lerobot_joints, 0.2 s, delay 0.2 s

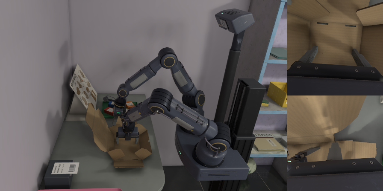R joints -34 46 -42 96 15 35 -9, 539 -177 95, 22 0 -98, 0 -100 -1, 0. L joints -14 62 16 90 -28 32 -44, 462 -94 17, 0 -35 -94, -100 0 0, 100. Torso joints 507. Base. Camera 552 1126 908, -12 -90 -43, -99 10 7
{"right_j1.pos": -34.2, "right_j2.pos": 46.4, "right_j3.pos": -42.2, "right_j4.pos": 96.2, "right_j5.pos": 15.4, "right_j6.pos": 34.9, "right_j7.pos": -8.8, "right_grip.pos": 0, "left_j1.pos": -14.4, "left_j2.pos": 61.8, "left_j3.pos": 16.5, "left_j4.pos": 90.2, "left_j5.pos": -27.7, "left_j6.pos": 32.2, "left_j7.pos": -44.0, "left_grip.pos": 91, "t1.pos": 507.0, "forward.pos": 0.0, "left.pos": 0.0, "turn_left.pos": 0.0}

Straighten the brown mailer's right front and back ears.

{"right_j1.pos": -36.6, "right_j2.pos": 42.6, "right_j3.pos": -41.9, "right_j4.pos": 108.1, "right_j5.pos": 15.7, "right_j6.pos": 22.0, "right_j7.pos": -9.8, "right_grip.pos": 0, "left_j1.pos": -14.2, "left_j2.pos": 63.1, "left_j3.pos": 15.9, "left_j4.pos": 89.5, "left_j5.pos": -28.1, "left_j6.pos": 31.6, "left_j7.pos": -44.2, "left_grip.pos": 91, "t1.pos": 505.8, "forward.pos": 0.1, "left.pos": -0.1, "turn_left.pos": 0.0}
